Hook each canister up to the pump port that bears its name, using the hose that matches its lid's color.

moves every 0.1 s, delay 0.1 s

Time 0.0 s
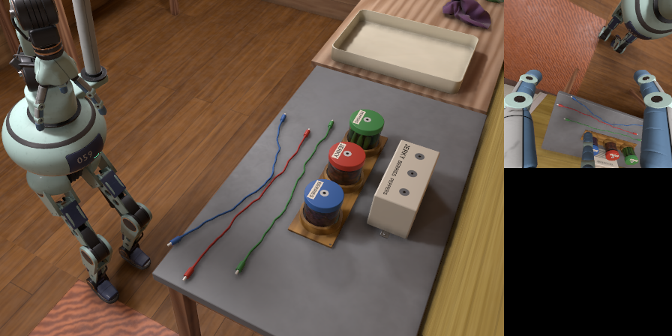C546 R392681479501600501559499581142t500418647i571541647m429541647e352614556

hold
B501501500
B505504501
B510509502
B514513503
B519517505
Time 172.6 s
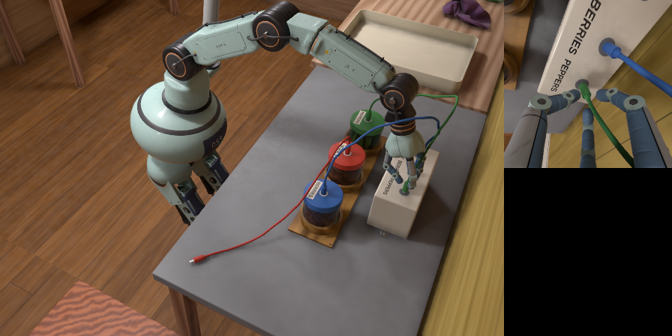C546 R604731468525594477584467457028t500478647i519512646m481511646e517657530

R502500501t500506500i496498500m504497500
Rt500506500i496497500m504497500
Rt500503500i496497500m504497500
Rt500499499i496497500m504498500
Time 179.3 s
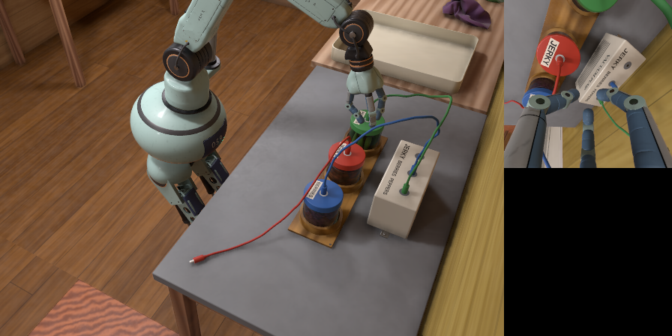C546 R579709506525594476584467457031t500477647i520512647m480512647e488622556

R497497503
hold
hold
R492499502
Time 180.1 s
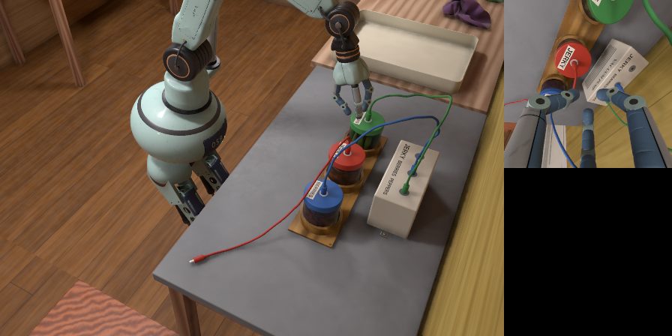C546 R570706509524594477585468458031t500477647i520512647m480512647e481619559

R448497502502493512500
R449502495502492514500
R450505488502492514500
R452509482502492513500
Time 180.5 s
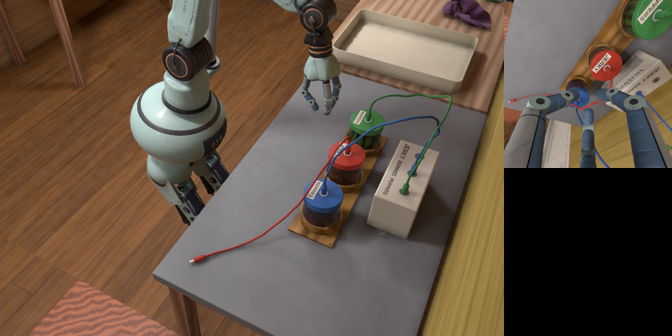C546 R548705510512597481592482466031t500477647i520512647m480512647e470616564

R453512478501492513500
R455514475501492514500
R457515472501493514500
R459517470502493513500
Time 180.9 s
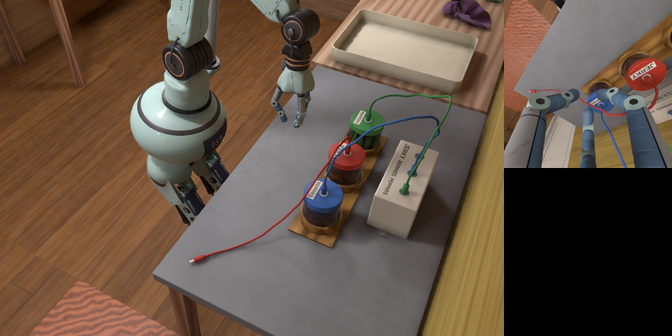C546 R524711500494598484598503479031t500477647i520512647m480512647e469616563

R460519469502492513500
R462520467501492514500
R463521466501492514500
R464522465501491514500
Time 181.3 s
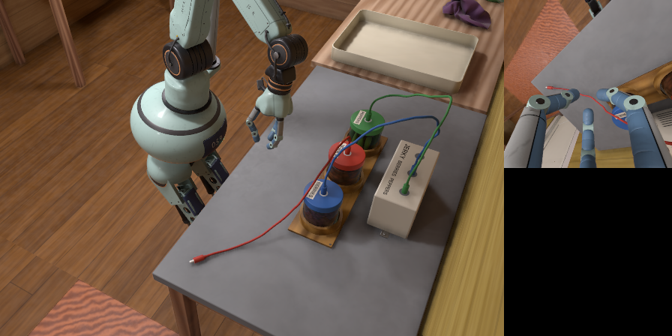C546 R509718489479597485598519489031t500477647i520512647m480512647e472617557

R466522464501491513500
R466522463501491513500
R467523464501492513500
R468524464500492513500
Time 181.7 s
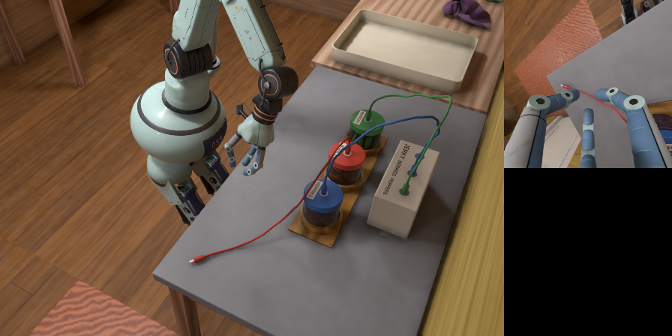C546 R493727474463592484593538503031t500477647i520512647m480512647e478622545

R469526464500492513500
R470529464501491513500
R474531466501491513500
R477535469501492513500
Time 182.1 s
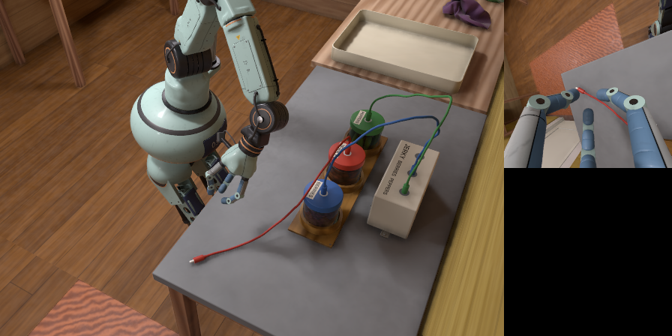C546 R479738458449584480583554514031t500477647i520512647m480512647e482630531

R482537473500492512500
R487534478500493510500
R492529483500495508500
R495524488500496505500
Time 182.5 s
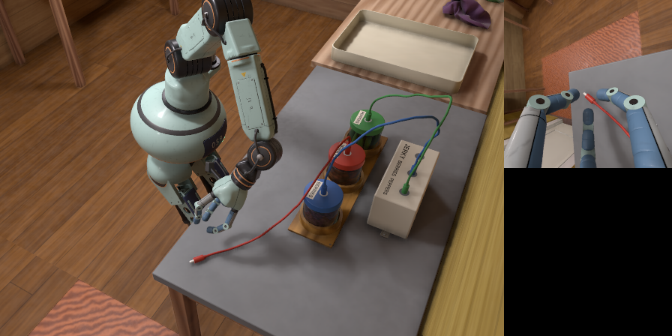C546 R470752447438574476571567524031t500477647i520512647m480512647e487642516

R496519491500497503500
R497513494
R498509496
hold
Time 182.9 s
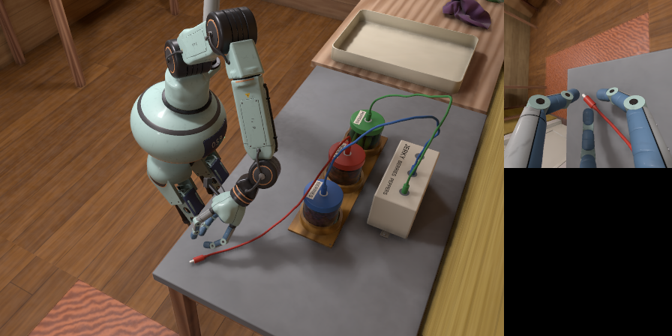C546 R468760442435571474566570527031t500477647i520512647m480512647e489649510

hold
R500500500
hold
R500501499
R499505496500499500500
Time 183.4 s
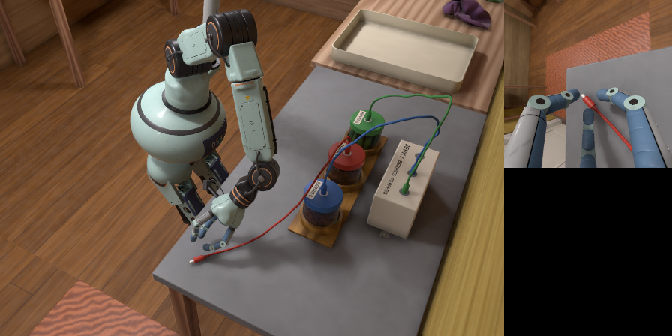C546 R468762442435571473566570527031t500477647i520512647m480512647e489650510

R499509492500498500500
R498513488500497500500
R497516486500497500500
R498515489
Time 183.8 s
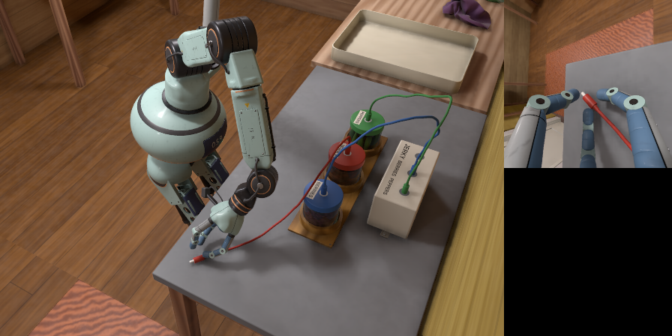C546 R468766438436571471565570529031t500477647i520512647m480512647e489653507

R499511493
R500508497
R500506499
hold
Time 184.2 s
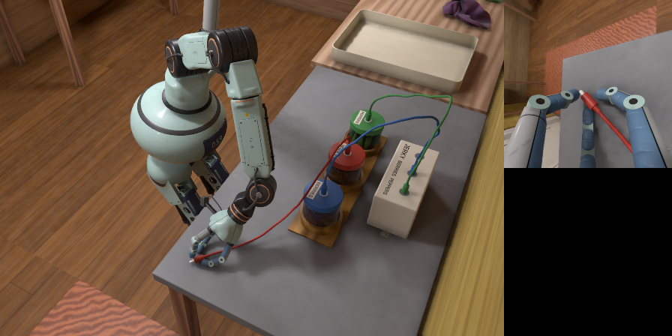C546 R467770435436571471565571529029t500477647i520510646m481510646e489658504

Rm499502501
Rm498503501
Ri500504501
Rt500508500i491498501m508497501
Ri489497499m510497500
Ri491498499
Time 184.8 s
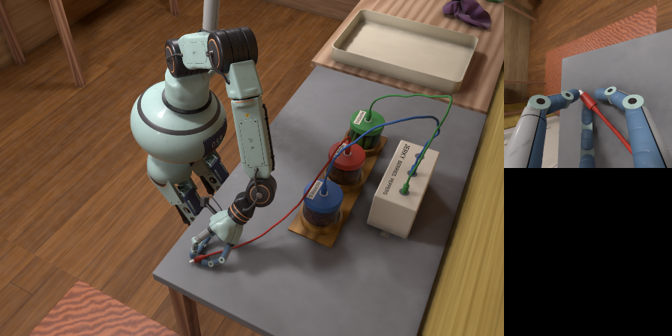C546 R467771435436571471565570529025t500479647i518508646m482508646e489658504

Ri497501500m503502500
R500501500i497503501m502503501
Rm502504501
Ri498503501m501504501
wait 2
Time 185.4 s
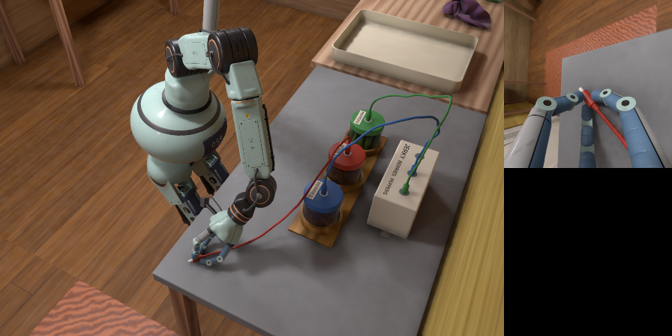C546 R467771435436571471565571529015t500485647i514506648m486506647e489658503

hold
Ri483493492m516493492
hold
Ri484495492m516494492
Ri485498493m515498493
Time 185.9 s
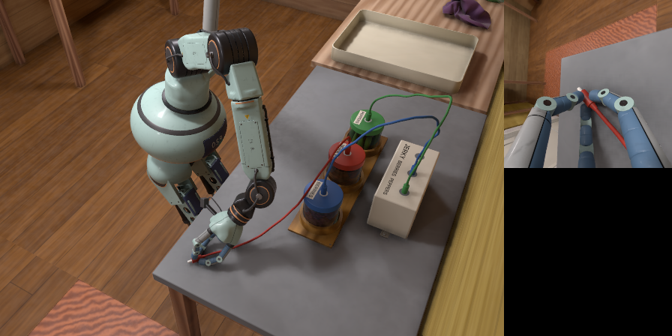C546 R467771435436571471565570529012t500484647i513503647m487503647e489658503

Rt500501499
Rt500502499
hold
Rt500502499
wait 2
R500498500
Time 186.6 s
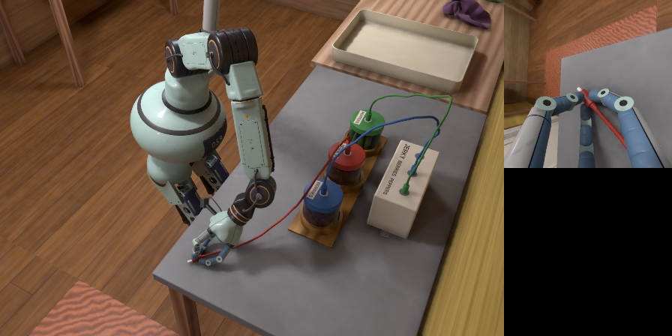C546 R467771435436571471565570529012t500485646i513503647m487503647e489658503

R500494500
R502484501
R504473503
R507461507501500497500
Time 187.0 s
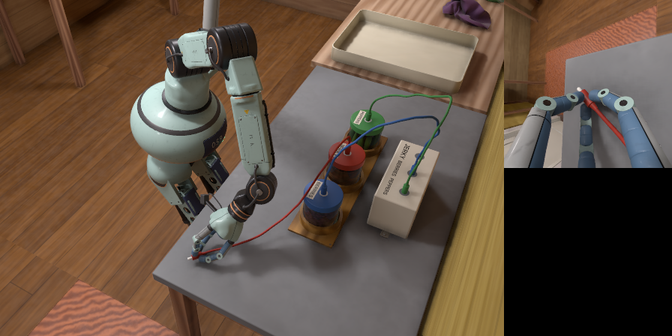C546 R468766435436571471565570529012t500485646i513503647m487503647e489656505

R511454511502501495500
R514454517504502492500
R517456523505503489500
R519459528506504487500
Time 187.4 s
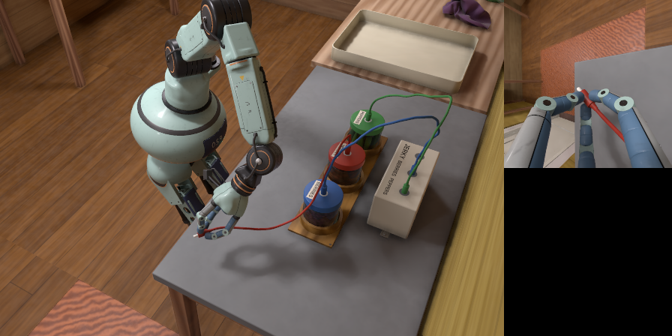C546 R473747441443578474572563531012t500485646i513503647m487503647e486642515

R522462532507504486500
R523466536507505485500
R524470538506505484500
R525474538506505485500
